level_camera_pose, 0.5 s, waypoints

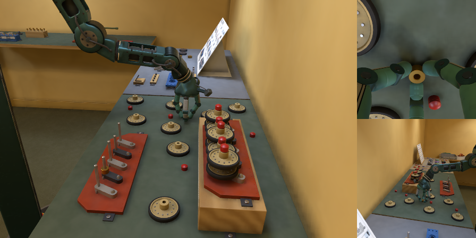R 40 484 971, 0 100 0, -92 0 -40, 19, tips 0 -16 153, 16 9 152, -16 9 153. Base. Camera 500, 1 46 89, 100 -2 0
R510621493500600500408500460019t500500500i500500500m500500500 B500500500

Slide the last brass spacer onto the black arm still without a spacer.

R509619492500600500408500460000t500512494i486492493m515492492
